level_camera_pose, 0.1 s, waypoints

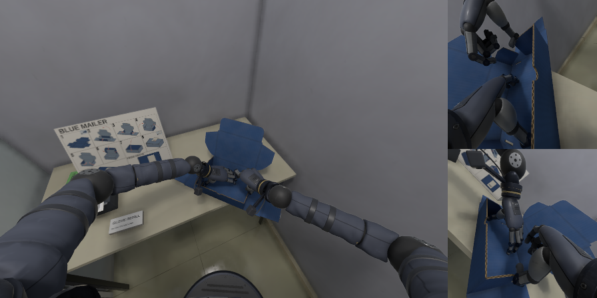R 80 627 382, -16 92 35, -57 -38 73, 30, tips 14 16 108, 16 79 108, 6 43 74, -10 40 66, -21 39 59. L -19 698 421, 0 98 18, -100 1 -9, 96, tips 15 26 115, 21 -119 115, 4 -120 117, -12 -120 113, -28 -117 93. Base. Camera 704, 0 73 69, 100 0 0
R520657345484592535443462573030t500500500i500500500m500500500r500500500l500500500 L495675355500598518400501491096t500500500i500500500m500500500r500500500l500500500 B500500500

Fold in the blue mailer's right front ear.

R521659347484592535443462573031t501499500m500500499 L495676355500598518400501490096t502499501m501500501r500499500 B499500500
